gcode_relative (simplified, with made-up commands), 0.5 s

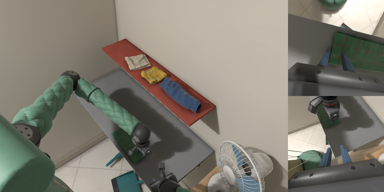R 506 -21 174, 22 57 -79, 97 -17 15, 29. L 556 195 34, 0 3 -100, -6 100 3, 36. Base. Camera 208 -330 1164, 39 57 -72, 82 -57 0

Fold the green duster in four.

T2 G91 G1 X0.3 Y-1.0 Z-6.7 A-0.5 B0.3 C0.0 S36.2
